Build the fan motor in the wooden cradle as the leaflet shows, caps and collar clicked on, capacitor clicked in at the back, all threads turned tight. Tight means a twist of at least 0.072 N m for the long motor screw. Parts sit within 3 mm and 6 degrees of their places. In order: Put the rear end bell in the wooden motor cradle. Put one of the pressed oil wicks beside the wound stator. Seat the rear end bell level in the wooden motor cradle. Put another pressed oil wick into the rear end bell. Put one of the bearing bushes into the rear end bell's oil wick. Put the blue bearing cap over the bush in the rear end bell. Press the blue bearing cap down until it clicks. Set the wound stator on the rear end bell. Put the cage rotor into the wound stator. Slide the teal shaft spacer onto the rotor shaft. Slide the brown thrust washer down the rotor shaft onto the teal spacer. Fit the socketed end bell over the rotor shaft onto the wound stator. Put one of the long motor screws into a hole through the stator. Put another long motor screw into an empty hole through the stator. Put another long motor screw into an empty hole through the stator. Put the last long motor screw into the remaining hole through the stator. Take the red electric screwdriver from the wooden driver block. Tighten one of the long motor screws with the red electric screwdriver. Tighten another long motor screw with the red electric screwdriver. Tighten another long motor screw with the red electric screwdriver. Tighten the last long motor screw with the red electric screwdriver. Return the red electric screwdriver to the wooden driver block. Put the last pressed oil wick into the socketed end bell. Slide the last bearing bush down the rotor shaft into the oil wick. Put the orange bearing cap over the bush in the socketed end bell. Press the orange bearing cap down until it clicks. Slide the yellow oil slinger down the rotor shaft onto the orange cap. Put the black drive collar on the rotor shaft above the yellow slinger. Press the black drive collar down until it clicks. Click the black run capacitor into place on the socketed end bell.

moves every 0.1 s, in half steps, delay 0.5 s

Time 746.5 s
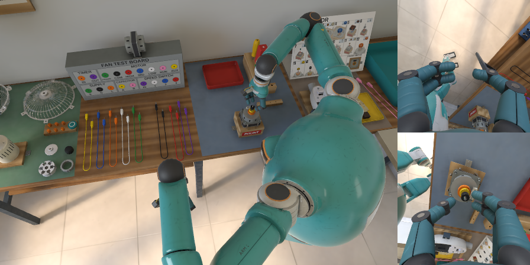C559 R556723419500600503451497587030t500476645i512523647m488523646e606665473 L480717313500600500436500577028t500523629i512478630m488478630e499652241

R507500489m500504500
R506500487t500495500i500505500m500505500
R507500489
R506504491
R502506496
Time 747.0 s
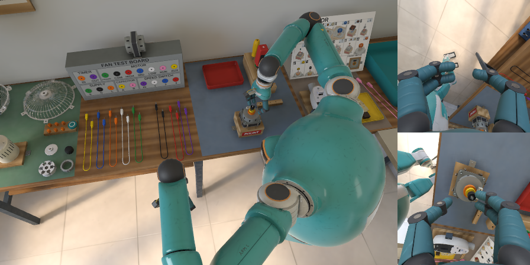C559 R558723416499600502451497587042t500470645i512529647m488529646e605665472 L480717313500600500436500577028t500523629i512478630m488478630e499652241

R500508500499500498500
R500510500
R500512500
R500514500
R500518500i500501500 L500500500
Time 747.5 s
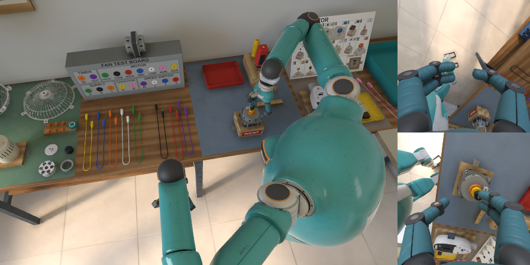C559 R560723413499600502451497587054t500464645i512535647m488535646e604665472 L480717313500600500436500577028t500523629i512478630m488478630e499652241

R502520499m500501501
Ri500502501m500502501
Rm500502502
Ri500502502m500502502
Ri500503502
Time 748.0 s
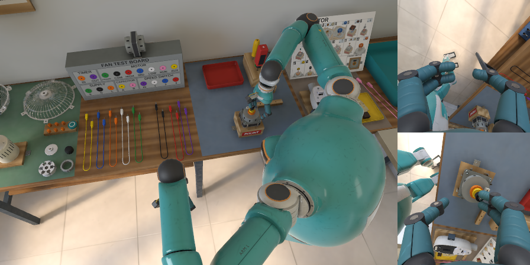C559 R560725413499600503451497587054t500463645i512535646m488535646e603666472 L480717313500600500436500577028t500523629i512478630m488478630e499652241

R502514499m500503503
R502502499
R502486503495496496500t500501500i500501501m500501502
R504470526496486498500
R508462547497470499500t500502500i500497500m500497499
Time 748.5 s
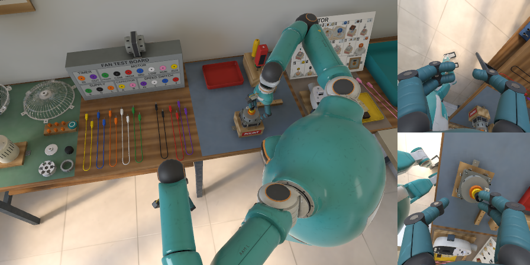C559 R560725413498600504451495587054t500463645i512535646m488535645e603666472 L480717312500600500436500577028t500523629i512478630m488478630e499652241

R513492567497452499500t500505499i500496499m500495498e587488507
R517528581499438498500t500503500i500497500m500496499
R518546590499430498500t500505499i500496499m500496499
R519548587500428500500t500511498i500491499m500492499
R519550587500428500500t500502500i500498500m500499500
